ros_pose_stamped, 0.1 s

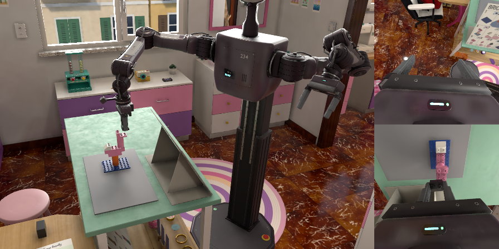R 495 -348 223, 0 1 -100, -45 -89 -1, 31. L 257 418 465, 56 -11 -82, -33 -94 -10, 110. Base. Camera 1404 782 961, -69 -57 -45, -64 76 2
right_pose: {position: {x: 0.4953, y: -0.3483, z: 0.2231}, orientation: {x: -0.973, y: 0.232, z: 0.000, w: 0.004}}
right_gripper: {position: 0.0306}
left_pose: {position: {x: 0.2573, y: 0.4184, z: 0.4653}, orientation: {x: 0.939, y: -0.176, z: 0.296, w: 0.002}}
left_gripper: {position: 0.1100}
base: {forward: 0.0000, left: 0.0000, turn_left: 0.000}

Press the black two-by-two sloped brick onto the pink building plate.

right_pose: {position: {x: 0.4929, y: -0.3625, z: 0.2228}, orientation: {x: -0.965, y: 0.262, z: 0.000, w: 0.003}}
right_gripper: {position: 0.0198}
left_pose: {position: {x: 0.2573, y: 0.4188, z: 0.4649}, orientation: {x: 0.939, y: -0.176, z: 0.296, w: 0.001}}
base: {forward: 0.0000, left: 0.0001, turn_left: 0.000}
